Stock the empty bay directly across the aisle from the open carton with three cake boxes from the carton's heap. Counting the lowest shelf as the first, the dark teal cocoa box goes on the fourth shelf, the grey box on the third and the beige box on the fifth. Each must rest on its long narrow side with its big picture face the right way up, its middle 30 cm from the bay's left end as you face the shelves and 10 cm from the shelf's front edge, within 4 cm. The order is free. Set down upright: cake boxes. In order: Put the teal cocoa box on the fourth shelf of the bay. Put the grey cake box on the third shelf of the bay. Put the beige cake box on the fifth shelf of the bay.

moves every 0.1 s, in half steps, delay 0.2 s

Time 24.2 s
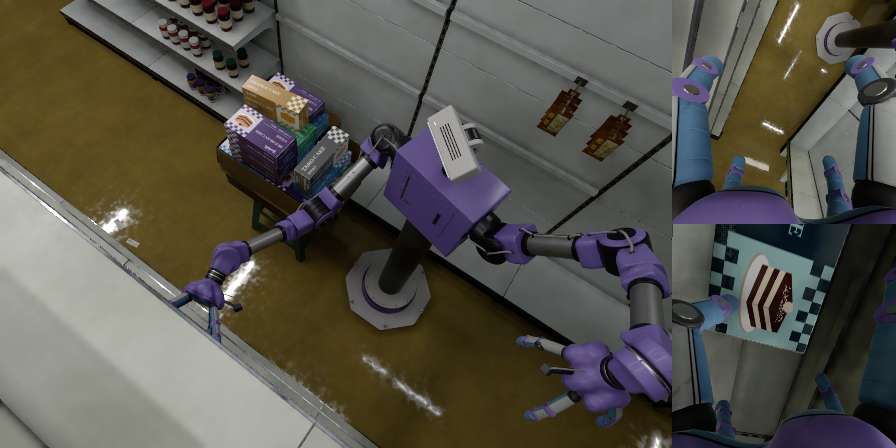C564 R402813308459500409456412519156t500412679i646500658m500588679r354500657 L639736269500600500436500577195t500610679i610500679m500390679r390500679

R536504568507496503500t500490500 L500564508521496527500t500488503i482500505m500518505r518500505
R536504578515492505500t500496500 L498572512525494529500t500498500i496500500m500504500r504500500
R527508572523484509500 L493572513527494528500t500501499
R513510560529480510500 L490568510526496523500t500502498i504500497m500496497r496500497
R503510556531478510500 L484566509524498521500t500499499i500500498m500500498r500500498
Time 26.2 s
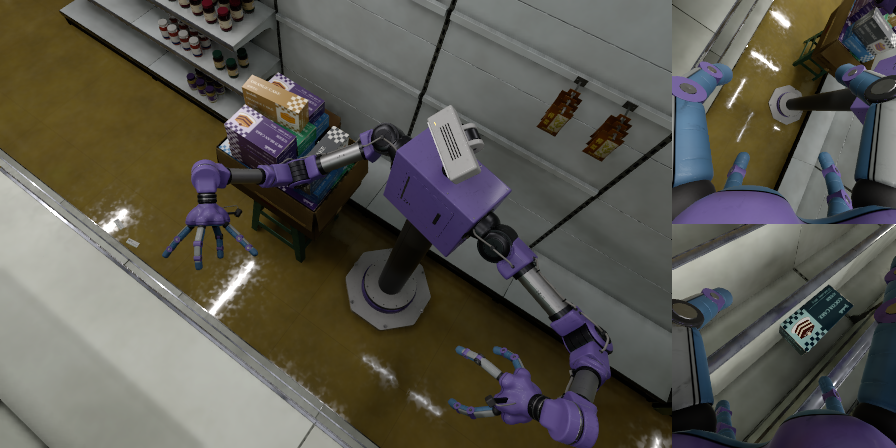C564 R416815369503550413490414450176t500402679i646500658m500598679r354500657 L611789275459581542446442561175t500597679i598500679m500402679r402500679

R534510617515472519500 L454592493
R535514605515472519500 L459592492
R537518593515472519500 L467590492500498502500
R537522583515474519500 L473582495507498503500
R536524574515474517500 L472574499513498507500
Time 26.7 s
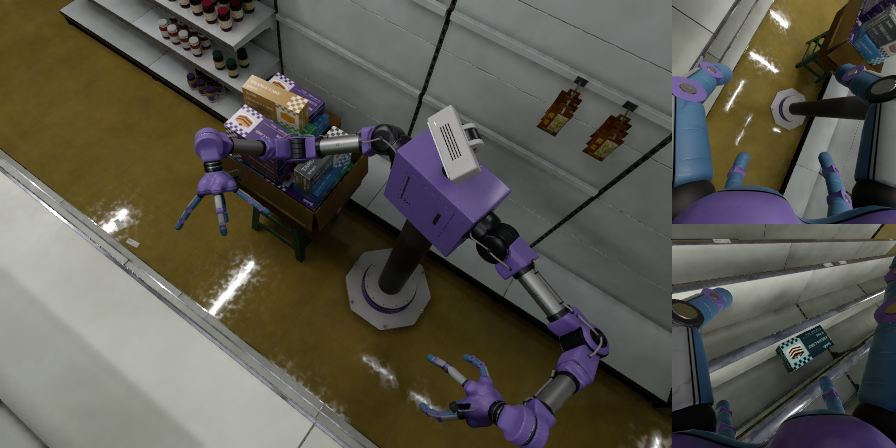C564 R424816401514562423518422440176t500402679i646500658m500598679r354500657 L598814273460580544447440560175t500597679i598500679m500402679r402500679

R535526570515474515500 L468572498517498507500
R537534570515472515500 L464568507525498509500
R541544573517468516500 L462562517534500513500
R542556576519466516500 L461558521542500514500
R539570573518464514500 L461554523546502515500
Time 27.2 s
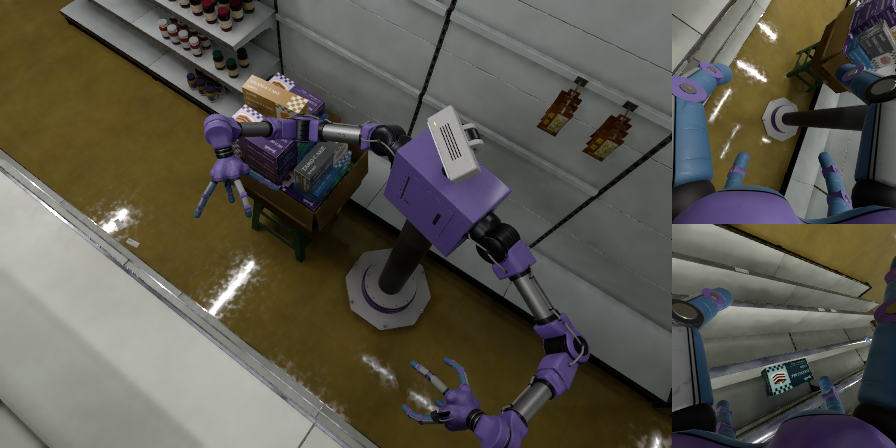C564 R435824424519575437548437439176t500402679i646500658m500598679r354500657 L588836273454570554450429550175t500597679i598500679m500402679r402500679

R535582570517464509500 L467544524540502514500
R525592560513468505500 L479524514523502509500
R518596552510472502500
R512578543506478501500
R506558534502486502500
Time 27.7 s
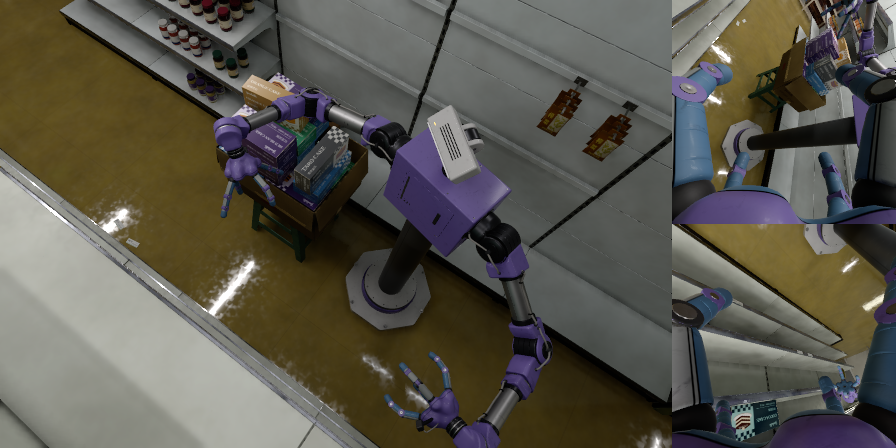C564 R444841442526585455571452449176t500402679i646500658m500598679r354500657 L579847279448542574461411523175t500597679i598500679m500402679r402500679

R504534523502490502500
R504474509 L502500500
R507414497
R513394496502498502500
R518404503
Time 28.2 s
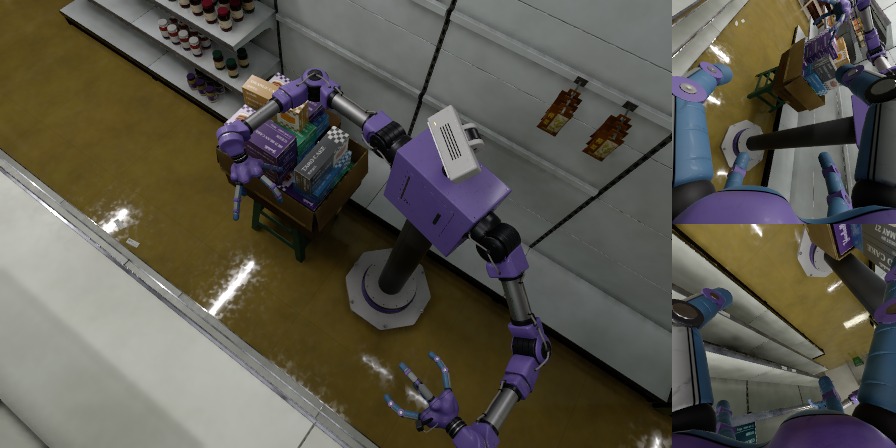C564 R447855451532587463579454460176t500402679i646500658m500598679r354500657 L579847279448542574461411522175t500597679i598500679m500402679r402500679

R522408504
R526406503
R533418508502496500500
R541450520511488498500
R545478529519482498500
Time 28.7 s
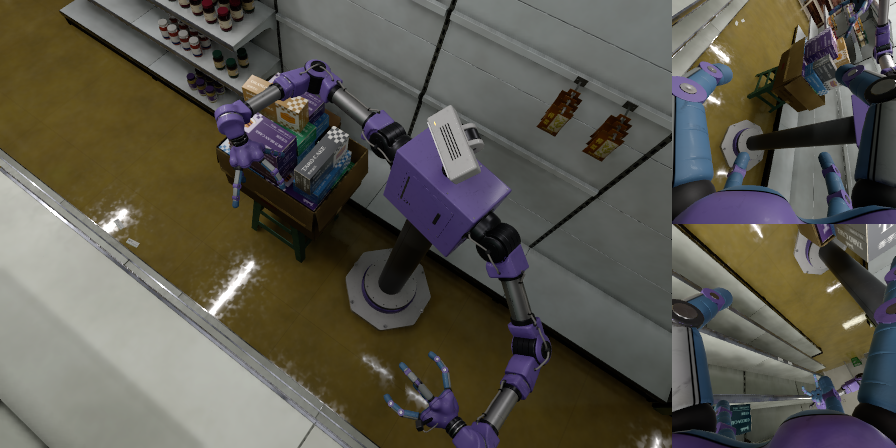C564 R452828451531588464580456460176t500402679i646500658m500598679r354500657 L579847279448542574461411522175t500597679i598500679m500402679r402500679

R545512531525478495500
R539542528530474492500
R534560525533472490500
R534566523533468488500
R534568523531468486500
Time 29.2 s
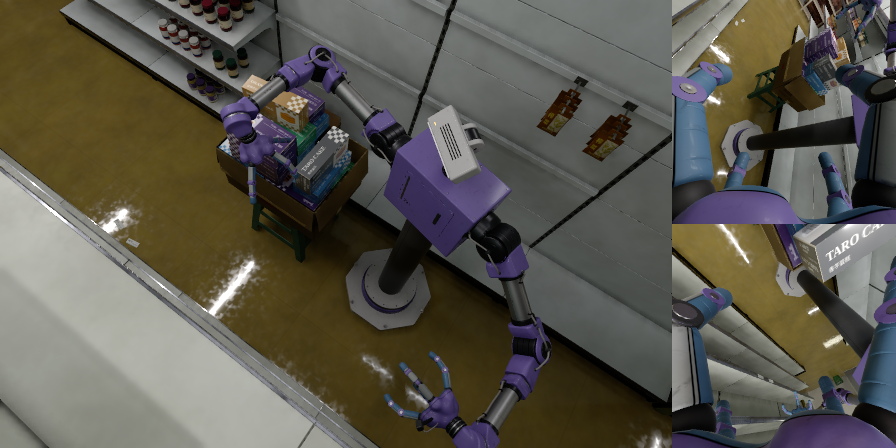C564 R463826459538592486585460467176t500402679i646500658m500598679r354500657 L579847280448542574461411522175t500597679i598500679m500402679r402500679

R525548517522478490500
hold
hold
hold
hold
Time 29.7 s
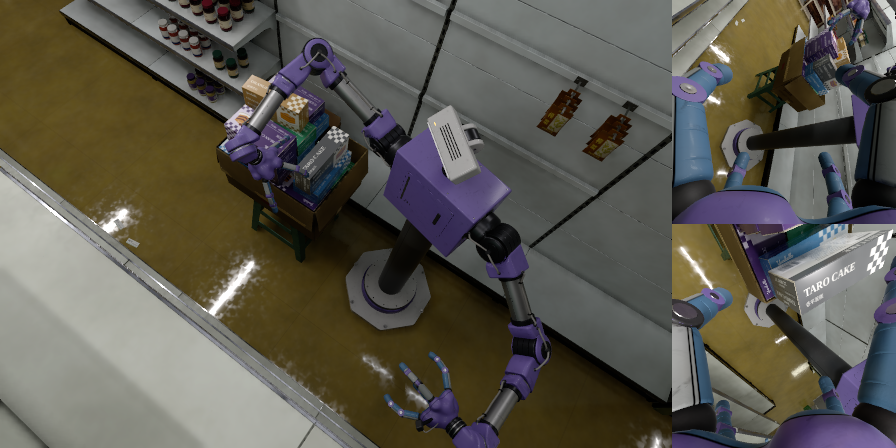C564 R470839465546587516588458477176t500402679i646500658m500598679r354500657 L579847279448542575461411522175t500597679i598500679m500402679r402500679

hold
hold
R500502502
hold
hold
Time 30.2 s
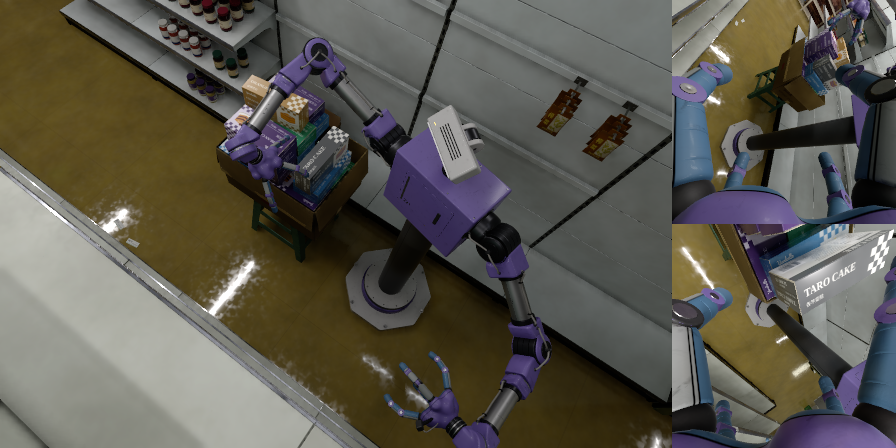C564 R470839464546588515588458477176t500402679i646500658m500598679r354500657 L579847279448542574461411522175t500597679i598500679m500402679r402500679

hold
hold
Rt500499500i497500503m500501500r503500503
Rt500495500i487500510m500505500r513500510
Rt500491500i474500517m500509500r526500517
Rt500493501i470500517m500510500r531500518
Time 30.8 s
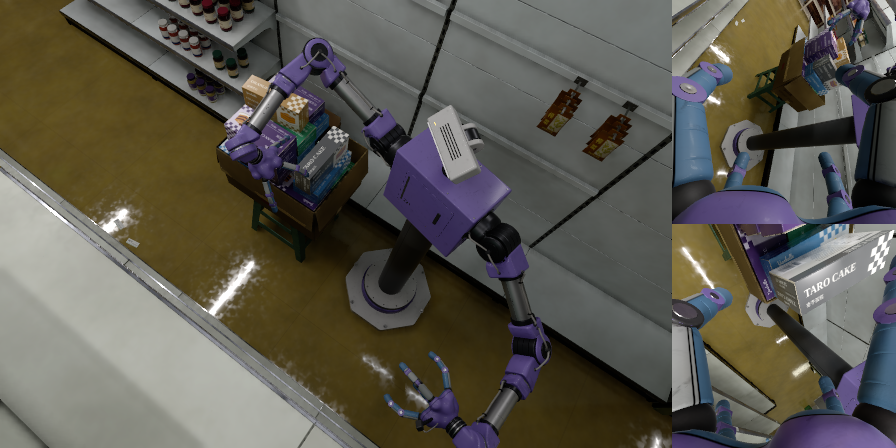C564 R470839465546588515588458477177t500402679i644500659m500598679r356500659 L579847279448542574461411522175t500597679i598500679m500402679r402500679

Rt500493500i477500511r524500512
Ri487500505
Rr505500502
Ri498500501
R500500500502500500500t500504500i495500501m500496500r504500500 L500500500502500500500
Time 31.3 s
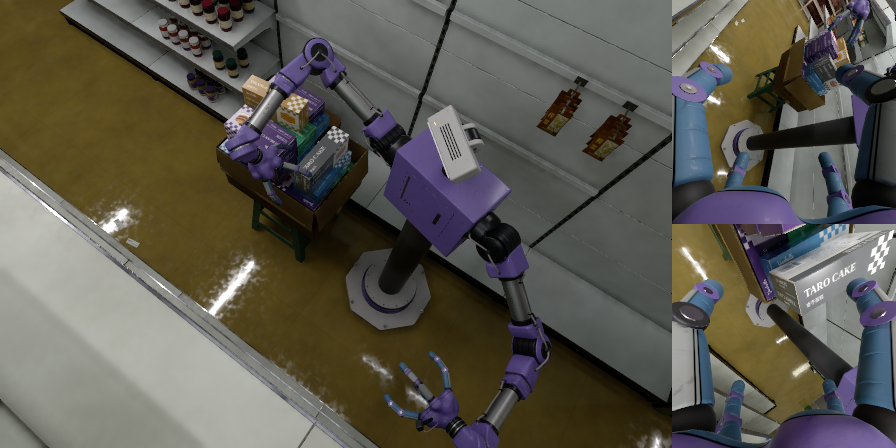C564 R470839465546588515588458477196t500390679i611500678m500609679r389500679 L579847279448542574461411522175t500597679i598500679m500402679r402500679

R509516506509492496500t500511501i492500501m500493501r508500501 L493510505512500502500
R520538510518480489500t500509503i485500504m500486504r514500504 L486522511525500507500
R528552514523474486500t500502500i496500500m500496500r504500500 L481534515534500513500
R529556518523474486500t500499499i498500499m500498499r501500499 L480538517542500516500
R528554522523476488500 L480540519546498517500
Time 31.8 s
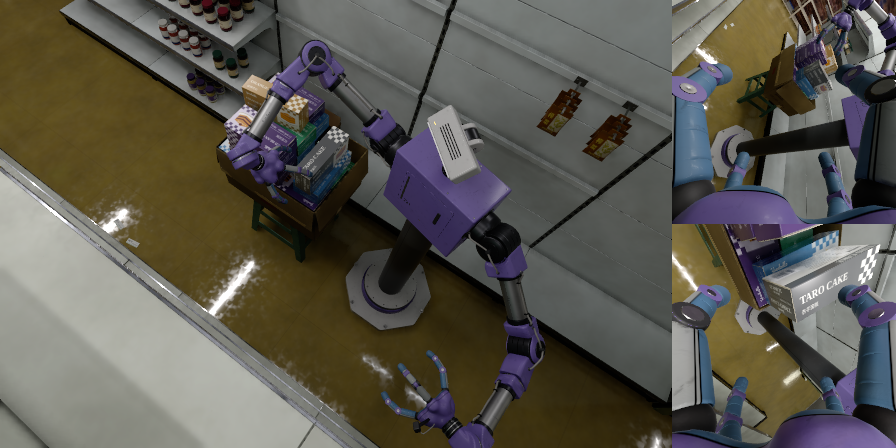C564 R472843466548584524588456480184t500399680i602500680m500602680r398500680 L577849281447533578463408514175t500597679i598500679m500402679r402500679

R527550519520476490500t500502499i499500499m500499499r501500499 L478544518547498519500
R523542517518478491500t500504499m500498499r503500499 L480544520549498520500
R519538518516482491500t500507501i489500502m500489502r510500502 L479544524549498520500
R515532515512484492500t500501500i499500500m500499500r501500500 L479542524545500519500
R514526513509486494500t500506501i492500501m500491501r509500501 L479538524543500519500
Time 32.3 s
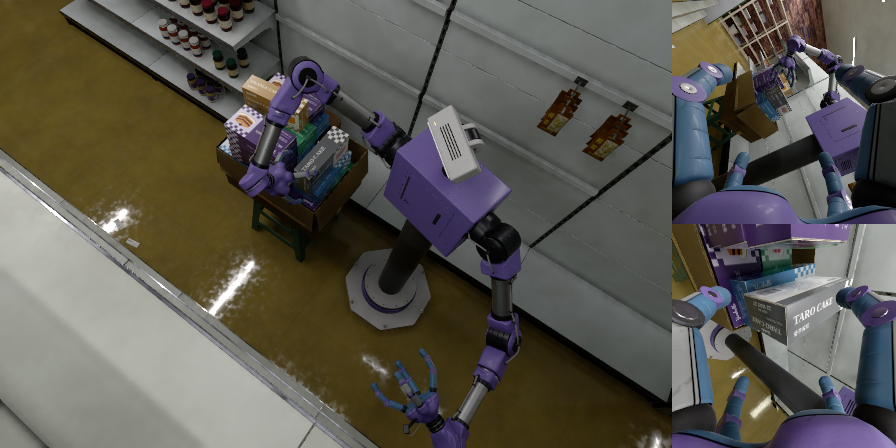C564 R480857473548570554585449490177t500401679i598500679m500598679r402500679 L571860287444484582481407469175t500597679i598500679m500402679r402500679

R508516510507492497500t500499500i505500499m500505499r497500499 L481532523540498516500
Rt500498499i504500499 L482530521536498513500
Rt500497499r494500499 L484526519530500512500
L486524518526500511500
L489520514523500509500
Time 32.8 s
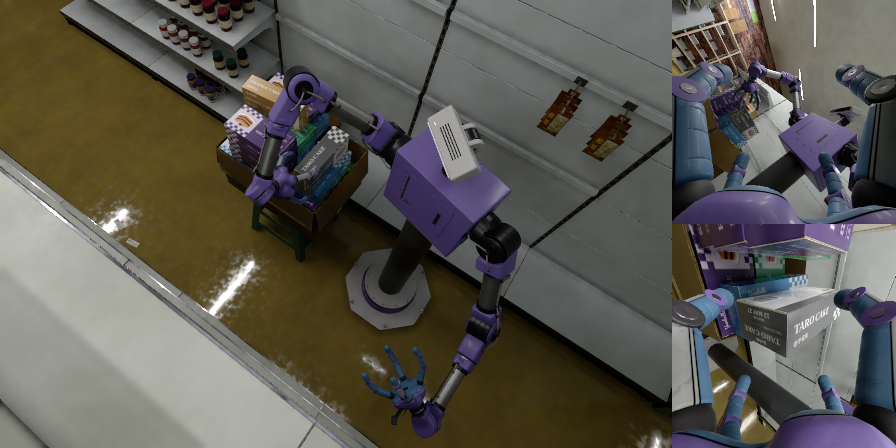C564 R482862476546564562584446494175t500403679i596500680m500597679r404500680 L566868292449447568495423436175t500597679i598500679m500402679r402500679

L490518510519500508500
L495510505513500507500
L497504504
hold
hold
